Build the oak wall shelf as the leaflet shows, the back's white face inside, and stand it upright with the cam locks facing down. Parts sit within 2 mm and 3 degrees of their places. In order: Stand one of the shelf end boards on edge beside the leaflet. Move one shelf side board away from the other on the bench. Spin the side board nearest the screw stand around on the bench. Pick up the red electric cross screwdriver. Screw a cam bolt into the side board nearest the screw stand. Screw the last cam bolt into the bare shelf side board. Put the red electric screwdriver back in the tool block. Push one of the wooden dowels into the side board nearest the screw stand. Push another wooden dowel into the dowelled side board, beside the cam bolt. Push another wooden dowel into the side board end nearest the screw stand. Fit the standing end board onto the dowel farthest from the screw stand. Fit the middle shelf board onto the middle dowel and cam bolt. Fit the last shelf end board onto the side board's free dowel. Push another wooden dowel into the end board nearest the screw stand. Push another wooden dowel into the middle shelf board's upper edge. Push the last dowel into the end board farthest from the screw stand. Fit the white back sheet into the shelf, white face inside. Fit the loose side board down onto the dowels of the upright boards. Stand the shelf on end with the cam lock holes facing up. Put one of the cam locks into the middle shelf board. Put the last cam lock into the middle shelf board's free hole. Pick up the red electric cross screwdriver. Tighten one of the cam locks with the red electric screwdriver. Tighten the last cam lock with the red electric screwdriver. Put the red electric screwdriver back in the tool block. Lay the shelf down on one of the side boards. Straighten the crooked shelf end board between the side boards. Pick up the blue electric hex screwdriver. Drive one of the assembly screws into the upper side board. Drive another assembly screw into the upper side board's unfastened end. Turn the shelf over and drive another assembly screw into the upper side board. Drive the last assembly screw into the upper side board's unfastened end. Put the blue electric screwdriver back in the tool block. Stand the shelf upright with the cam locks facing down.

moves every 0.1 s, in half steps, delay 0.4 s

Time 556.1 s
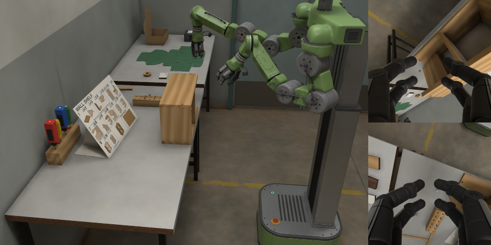C530 R518705803500600500524500403014t519485646i518515647m482515647r482485646e584659766 L551708711449584519427469439040t518528647i518472647m482472647r482528647e624698649

L496522498522484516500
L493520497519484516500
L492522496518482514500
L490524497519482516500
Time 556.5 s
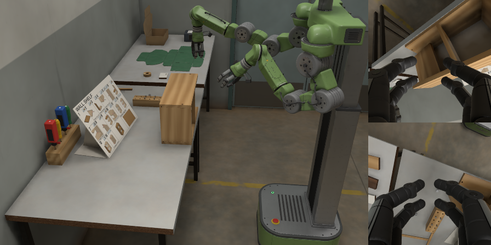C530 R518705803500600500524500403014t519485646i518515647m482515647r482485646e584660766 L551711711435572525440471425040t518528647i518472647m482472647r482528647e630707642

L490522500518486514500
L489520498515488514500
L485524496516486515500
L480530497519484519500
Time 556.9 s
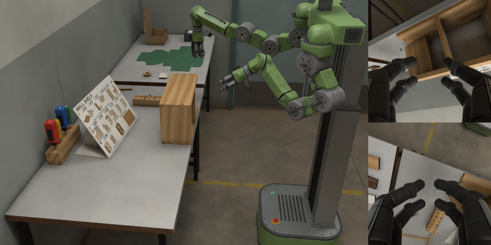C530 R518705803500600500524500403014t519485646i518515647m482515647r482485646e584660766 L549715710424560525453477415040t518528647i518472647m482472647r482528647e634713637

L476536498521482522500
L472540498523482525500
L463546497523484528500
L456552495518484529500
